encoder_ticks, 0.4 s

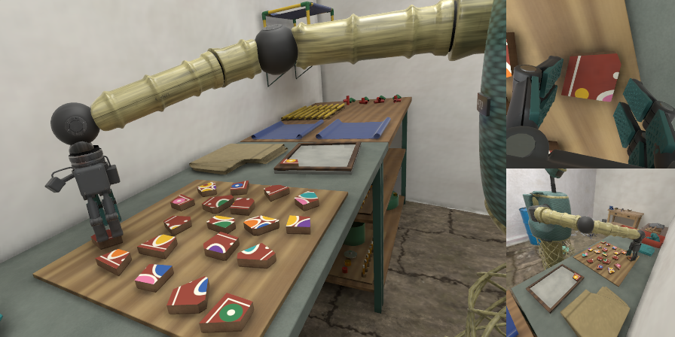R joints 93 2 73 55 102 78 4, 909 144 49, 0 0 -100, 74 -67 0, 70. Torso joints 609. Base. Camera 328 579 344, 41 -86 -31, -91 -38 -13
3105,2069,2880,2679,3210,2939,2096,70,609,0,0,2048

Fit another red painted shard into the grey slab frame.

3098,2068,2877,2678,3207,2932,2097,70,609,0,0,2048
